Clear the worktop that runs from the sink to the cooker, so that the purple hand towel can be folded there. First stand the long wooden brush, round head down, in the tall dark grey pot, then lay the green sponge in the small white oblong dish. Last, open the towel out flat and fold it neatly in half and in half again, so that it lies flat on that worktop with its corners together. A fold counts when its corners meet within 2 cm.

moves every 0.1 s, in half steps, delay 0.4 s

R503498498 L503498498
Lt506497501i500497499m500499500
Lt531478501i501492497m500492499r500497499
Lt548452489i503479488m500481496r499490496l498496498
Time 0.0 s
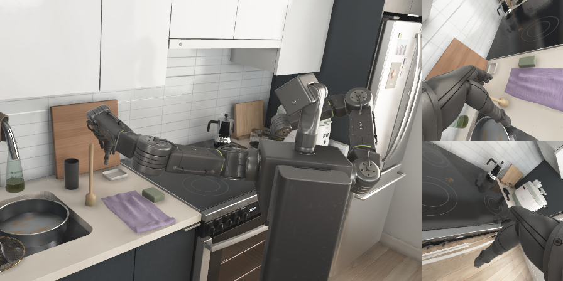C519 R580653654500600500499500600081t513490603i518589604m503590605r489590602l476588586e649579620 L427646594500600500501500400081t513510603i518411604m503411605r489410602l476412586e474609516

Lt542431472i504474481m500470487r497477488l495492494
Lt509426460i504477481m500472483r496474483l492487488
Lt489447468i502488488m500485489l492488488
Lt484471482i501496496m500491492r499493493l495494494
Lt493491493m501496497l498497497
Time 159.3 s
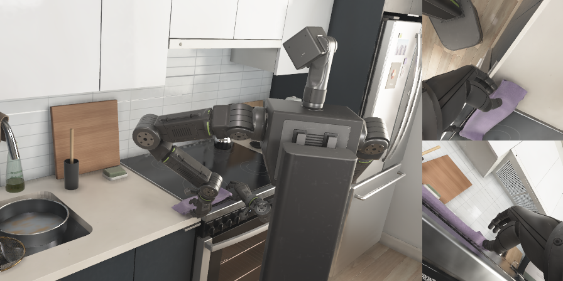C519 R546696650452551571462415536026t513520604i518559605m503559605r490559602l477561592e638654603 L506696610457539581470409528020t513477604i518445605m503444605r489444602l477443592e464612576

R553448510485498483500 L486484511497488453500
R539462507490498487500 L483486510497488453500
R523478503 L483488510497490453500
L481490511497490453500
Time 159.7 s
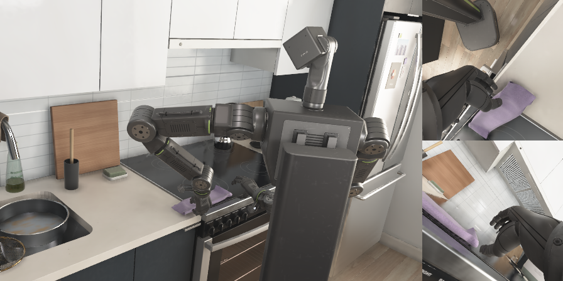C519 R553690649457561566455422544049t513509604i518570605m503570605r490570602l477573592e650652605 L507694608468552579449420532020t513477604i518445605m503444605r489444602l477443592e461602567

L479492512495490452500
L479494512495490452500
L480496514495492452500
L480498517495492452500
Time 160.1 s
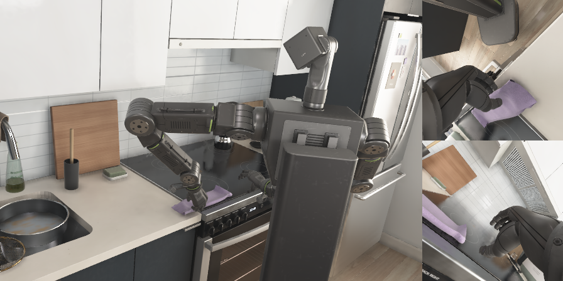C519 R559685650461568562450428547050t513508604i518570605m503570605r490571602l477573592e660647608 L505692610478561577428437530020t513477604i518445605m503444605r489444602l477443592e459595559

L479502515495494452500
L480506514492496451500
L479510512492498451500
L479512512490498452500
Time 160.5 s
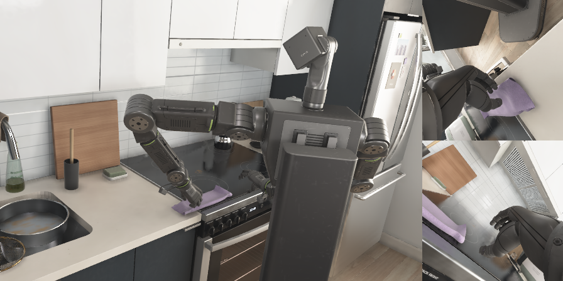C519 R559685650461568562450428547050t513508604i518570605m503570605r490571602l477573592e660647608 L502692613491567574413459527020t513477604i518445605m503444605r489444602l477443592e459591556

L480514510489500455500
L483512510491500458500
L488510507492502467500
L491506505496500477500
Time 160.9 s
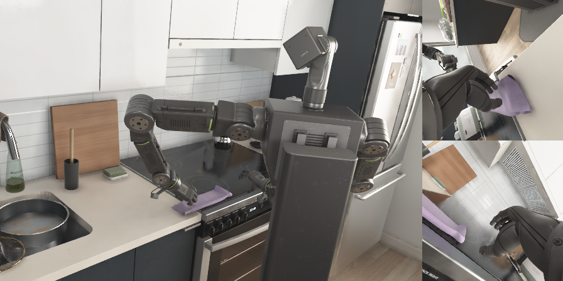C519 R559685650461568562450428547050t513508604i518570605m503570605r490571602l477573592e660647608 L499693615508571570405484526020t513477604i518445605m503444605r489444602l477443592e459592559

L497502502497500488500
hold
hold
hold
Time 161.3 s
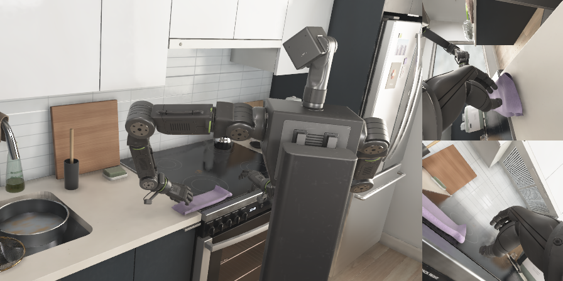C519 R559685650461568562450428547050t513508604i518570605m503570605r490571602l477573592e660647608 L496695617524571567404507526020t513477604i518445605m503444605r489444602l477443592e460598562

hold
L506512499502500499500
L509524499
L511532498503500498500
L508530498
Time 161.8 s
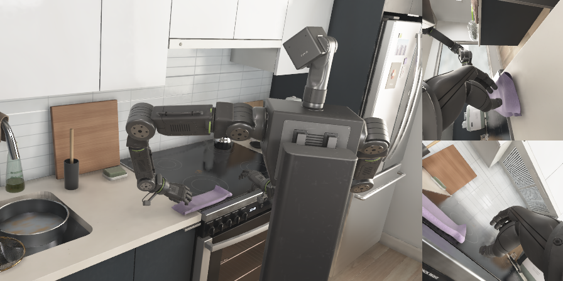C519 R559685650461568562450428547050t513508604i518570605m503570605r490571602l477573592e660647608 L496696617526570566404511526020t513477604i518445605m503444605r489444602l477443592e460600563

L505526497503500501500
L503520498
L503514498
hold
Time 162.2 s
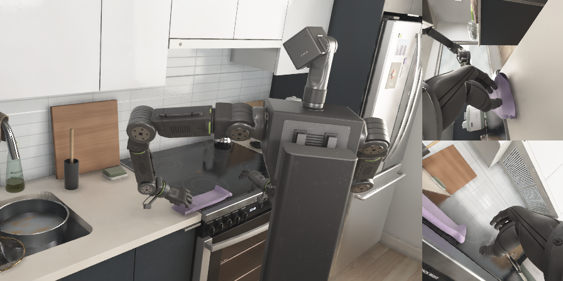C519 R559685650461568562450428547050t513508604i518570605m503570605r490571602l477573592e660647608 L497699617527569567404512526020t513477604i518445605m503444605r489444602l477443592e461602565

hold
hold
L496500493
L488502488
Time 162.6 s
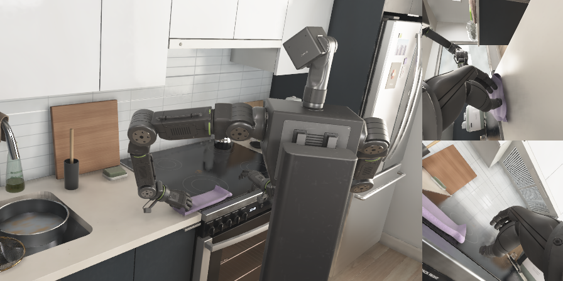C519 R559685650461568562450428547050t513508604i518570605m503570605r490571602l477573592e660647608 L497703617527569567404511527020t512477604i518445605m503444605r489444602l477443592e461606566

L478502478
L471502471
L466500467t502501501
L462500464t503501501
L462500464
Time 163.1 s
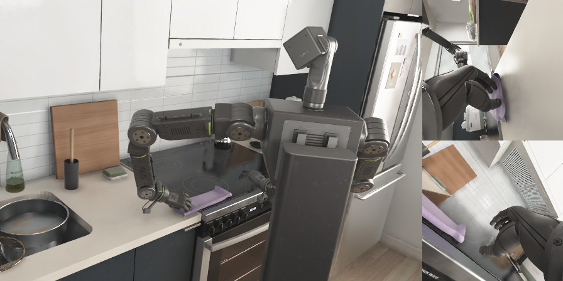C519 R559685650461568562450428547050t513508604i518570605m503570605r490571602l477573592e660647608 L496703616527569567404511527019t511477604i518444605m503444605r489444602l477443592e461606566

L462500464
L463500466t504501500
L467500468t504502500
L477500477i500500501
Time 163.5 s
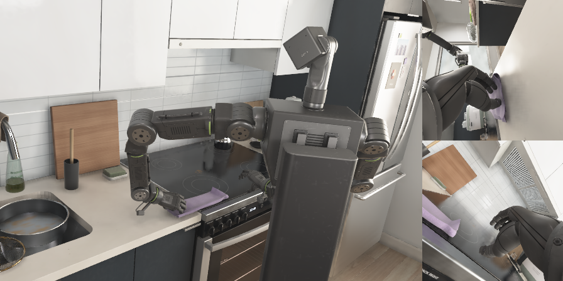C519 R559685650461568562450428547050t513508604i518570605m503570605r490571602l477573592e660647608 L491703612527569567404511527019t511476605i518444605m503444605r489444602l477443592e461605565

Lt504502500
hold
hold
Lt504502501
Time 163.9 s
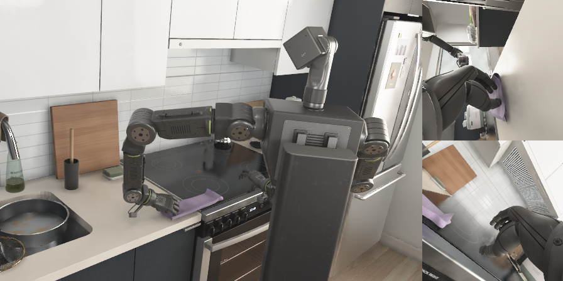C519 R559685650461568562450428547050t513508604i518570605m503570605r490571602l477573592e660647608 L485703607527569567404511527019t512476604i518444605m503444605r489444602l477443592e461604564

Li501500499
R491498501496500498500t500502500r500496500l500496500
R474500504492498491500t501517498i499492499m500496499
R449502512487494482500t500503500i500498500m500498500r500498500l500500499 L502502499
R426506516483492475500t500512499i500493500m500495500r500499500l500500499 Lt505502500
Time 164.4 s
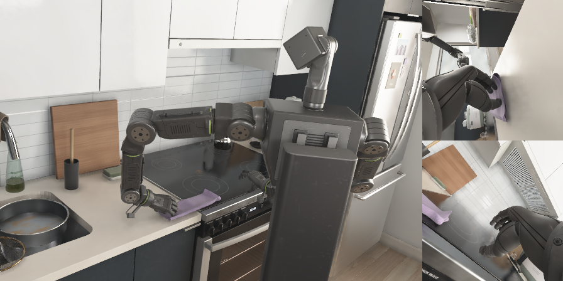C519 R559685650461568562450428547050t513508604i518570605m503570605r490571602l477573592e660647608 L484703606527569567404511526020t512477604i517444606m503444605r489444602l477443592e461604563

R409506519479490468500t499495501i500501501m500499501e407466551
R400508520475490466500i500501500l500499500e391454556 Li499500500
R400510520475490466500
R402514519475490466500t500497500e383458530
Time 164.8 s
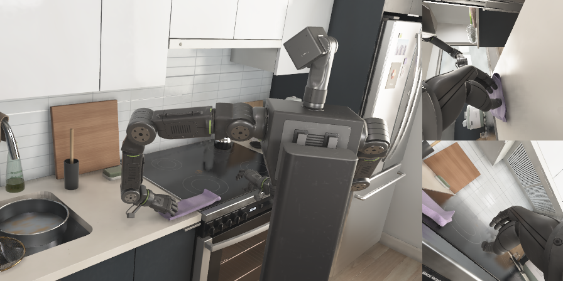C519 R556685651463571559447431549037t513517604i517566605m503568605r490567602l477569592e657647610 L484703606527569567404511526020t512477605i518444605m503444605r489444602l477443592e461604563

R410518517477490469500e387474507 Li500501500
R417522513481490472500e392488488 Lt505503501
R427526511484492477500e401496475
R440528508486494480500e409500468
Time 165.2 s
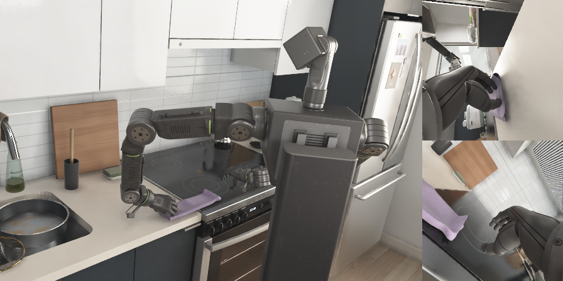C519 R539688655475585546432451554041t512513605i518567605m503567606r490567602l477569591e641641617 L484703606527569567404511526019t512476604i517444605m503444605r489444602l477443592e461604563

R456522505489496486500e430500472
R475514501
Lt506503501
hold
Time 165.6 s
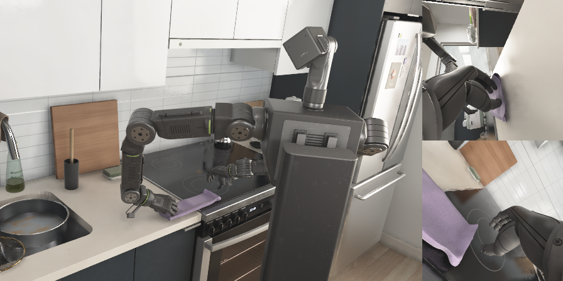C519 R526692657487592536423468555042t512512605i518567605m503567606r490567602l477569591e624638617 L484703606527569568404511526019t512477604i517445605m503444605r489444602l477443592e461604563

hold
hold
R502506496 Li501500501
R502514496
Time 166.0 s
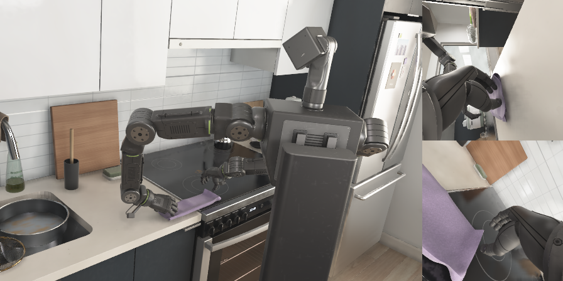C519 R522695658491594532421474555042t512512605i518567605m503567606r490567602l477569591e615638614 L484703606527569568404511526019t512477604i517445605m503444605r489444602l477443592e461604563

R501520495
R501522495 Li500499500
R501518495500502500500
R502516496 Lt506503501
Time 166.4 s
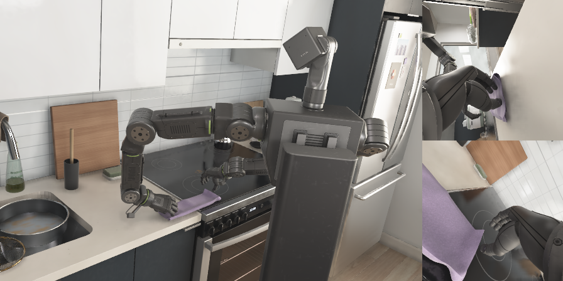C519 R522695658491594532421474555042t512512605i518567605m503567606r490567602l477569591e615638614 L484703606527569568404511526020t512477605i518445606m503444605r489444602l477443592e461604563

R500514496
R500512496
R501508497 Li500500499
R501504497
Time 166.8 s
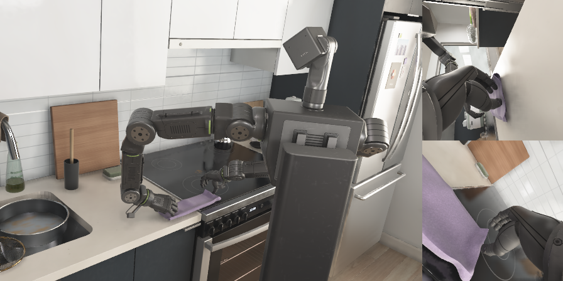C519 R522699657491594532421474555042t512512605i518567605m503567606r490567602l477569591e614639612 L484703606527569568404511527020t512477605i518445606m503444605r489444602l477443592e461604563

hold
Rt501499500 Li500499500
Lt506503500
Li500500501
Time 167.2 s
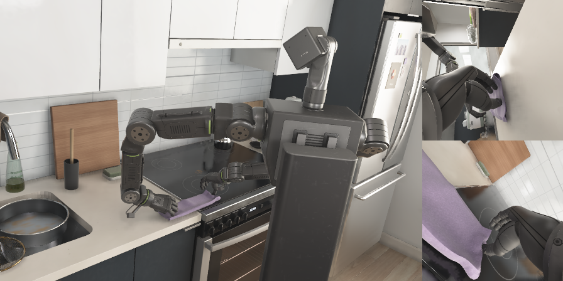C519 R522700657491594532421474556042t512512604i518567605m503567606r490567602l477569591e613640611 L484703606527569568404511527020t512477605i518445605m503444605r489444602l477443592e461603563

R503496501500498500500t502498500
R505486501501496502500
R507480503501490502500t502503500i500498500m500498499r500495500l500495500
R506480506502486503500t501516498i500492499m500495499r500494500l500493500
R505486509502482503500t500502500i500498500m500498500r500499500l500499500 Lt506504501
R503492510502482503500e511496507
R504496507502484503500
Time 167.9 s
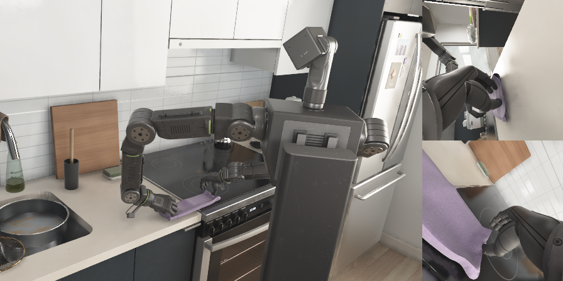C519 R522700657491594532421474555043t513512604i518567605m503567606r490567602l477569591e613640611 L484703606527569568404511527020t512477604i518444606m503444605r489444602l477443592e461604563

Li500500499
R502500499
R499504498
R498508497
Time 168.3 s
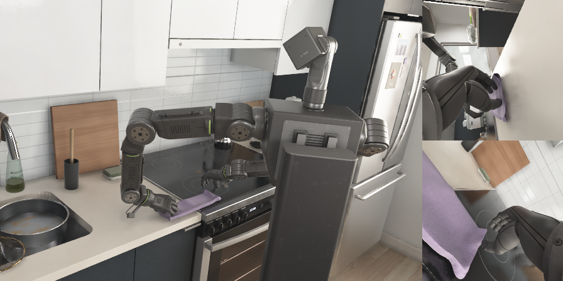C519 R522698658487594532417472548034t513517604i518564605m503564605r490564602l477566592e616638614 L484703606527569568404511527020t513477604i518445606m503444605r489444602l477443592e461604563

R498512497
R500512496
R501512497 Li500500501
R501510497
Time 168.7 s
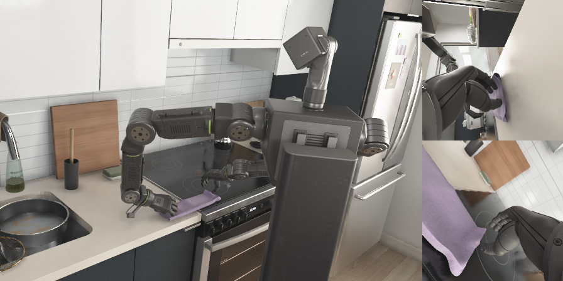C519 R522698659485594532415471544038t513514604i518564605m503564605r490565602l477567592e617639614 L484703606527569568404511527020t513477604i518445605m503444605r489444602l477443592e461604563

R501506497
hold
hold
hold
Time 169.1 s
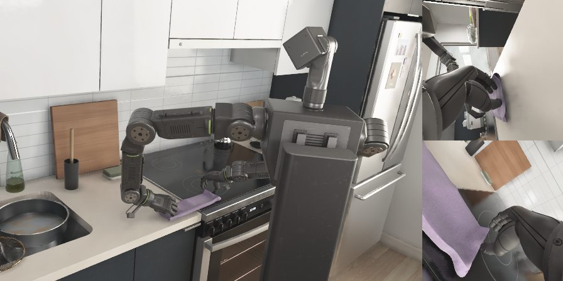C519 R522700658485594532415471544038t513514604i518564605m503564605r490565602l477567592e616640613 L484703606527569568404511527020t513477604i518444605m503444605r489444602l477443592e461603563

R502502496501500502500t501503500i500498500m500499500r500496500l500495500 Lt506503501
R504502495502500503500t501515498i500491499m500495499r500494500l500493500
R506502494503500505500t503532489i499482495m500490497r500494500 Lt506502500i500499499
R508500493503500505500t504537483i499478493m501487496r500495500l500495500
R508500493503498505500t507539473i499475489m501484494r500494500l500494500
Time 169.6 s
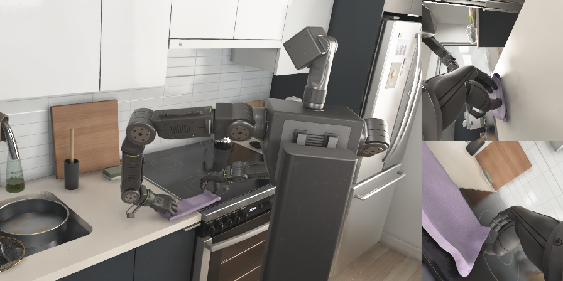C519 R522700658485594532415471544037t512515604i518564605m503564605r490565602l477567592e615640612 L484703606527569568404511527020t513477605i518445606m503444605r489444602l477443592e461604563

R508498493502498508500t504522486i500483493m500489497r500494500l500494500
R508500493502498508500t499477510i500506503m499506504r500500499l500501500 Lt504502501i500498501m500501500r500502500l500501500
R508500493503500510500t499473513i498506503m500507505r500500499l500501500 Lt501496499i500501500m500502499r500505500l500504500
R508500493505500509500i499507503l500501500 Lt501491498i500504499m500503499
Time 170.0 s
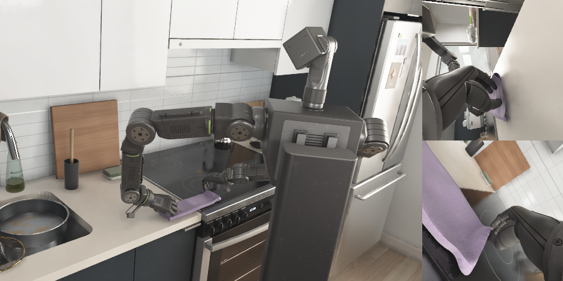C519 R523701658483593533416469544000t514544595i517549602m504553602r490558603l477559592e617641612 L484703606527569568404511526020t513477604i518444605m503444605r489444602l477443592e461604563

R508500493505498509500t500488504i499503501r500499500l500499500 Lt501490498i500505499m500503499r500504500l500504499
R509500495504498507500
Rt500498501 Lt501497500
Rt500497501 Lt501500500m500501500r500502500l500502500
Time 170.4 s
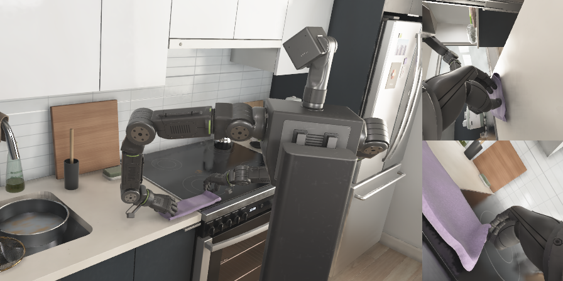C519 R523701657479592534417465542009t513532603i518553605m503553605r490555602l477557592e619643611 L484703606526569568404511526018t512475604i518444605m503446605r489447602l477445592e461604563

Lt500502500
Rt500496501 Lt500503501i500500501r500502500
Rt500495501
Lt501503501i500499500
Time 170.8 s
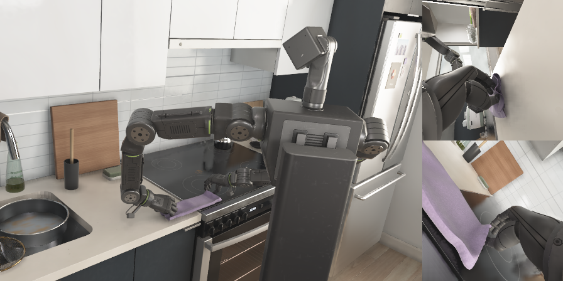C519 R524701656475590536418461541014t512527604i517554605m504554605r490554602l477556592e622646609 L484703606527569567404511526008t513468603i517447604m503448604r489450602l477448591e461604563

Rt501495501 Lt501502501m500500501r500501500l500501500
Rt501494501 L504500500
L506500499501500502500t501502501i500500501r500498500l500498500
L510500497t501505501i500499501m500497500r500493500l500494500
Rt501494501 L511500496i500498501r500493500l500493500
L512500497t501507500i501495500m500495500r500493500l500493500
Rt501494501 L512500497t501507500i501495500
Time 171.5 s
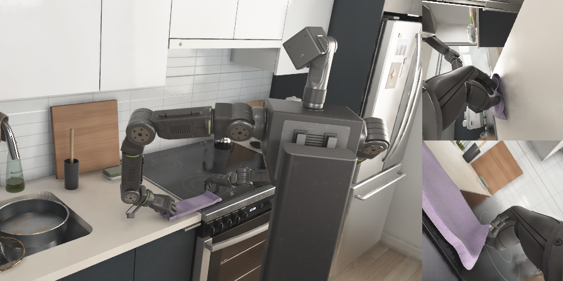C519 R524701656475590536418461541015t512526604i517554605m504554605r490554602l477556592e622646609 L484703606527569567404511526011t512471604i517447605m503449605r489452602l477451591e461604563

R502502499502498503500t501505499i500496499m500499500r500495500l500495500 L512500497t502506500i501495500r500497500
R500502500505494509500t502521492i500489496m500495498r500494500l500494500 Li500495501
R499502503508488516500t505536480i499480491m500490495 Lt502503501
R499500503511482522500t508542466i499475486m500485493l500497500
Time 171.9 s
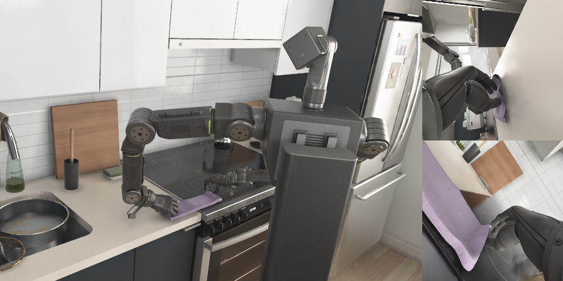C519 R524701656475590536418461541016t512526604i517554605m504554605r490554602l477556592e622646609 L485703605526569568404511527017t511475604i517446605m503445605r489445602l476443591e461603563

R501500502511478526500t508532472i500477487r500498500 Lt502495500i500501500m500502500r500505500l500504500
R504502502511472531500t508529475i501476487l500498500 Lt502487497i500506498m500504499r500506500l500506500
R504502500509474527500t500485507i501501502m500504504r500501500l501500500 Lt503483496i500509498m500505499r500506500
R504502500505482520500r500501500 L502500499t502490498i500506499l501503500
